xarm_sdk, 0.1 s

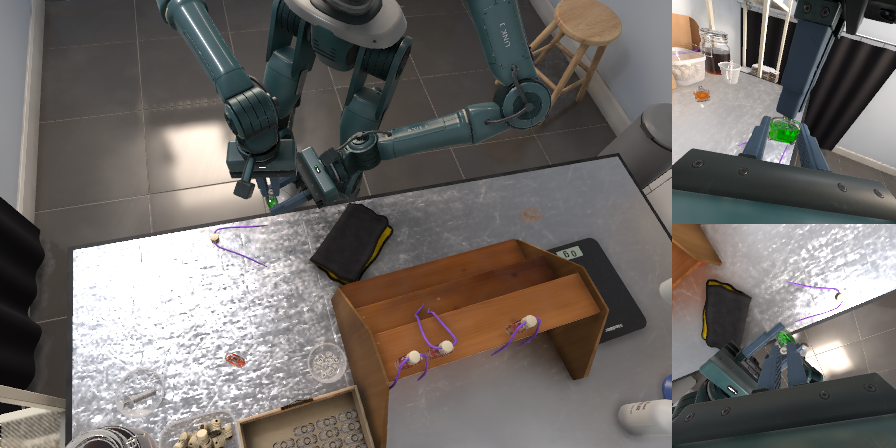R 472 139 168, -5 8 -100, 53 -84 -10, 9. L 471 139 124, 83 -51 -25, -52 -85 1, 37. Camera 817 407 883, -43 -16 -89, -51 85 10
right.set_servo_cartesian([471.8, 138.7, 168.0, -174.3, -0.1, 32.4])
right.set_gripper_position(73)
left.set_servo_cartesian([470.8, 138.9, 124.3, 178.4, -75.6, -29.9])
left.set_gripper_position(283)

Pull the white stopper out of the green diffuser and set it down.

right.set_servo_cartesian([472.0, 138.5, 175.9, -174.3, -0.1, 37.3])
right.set_gripper_position(0)
left.set_servo_cartesian([471.3, 138.8, 124.0, 178.5, -75.6, -30.2])
left.set_gripper_position(211)
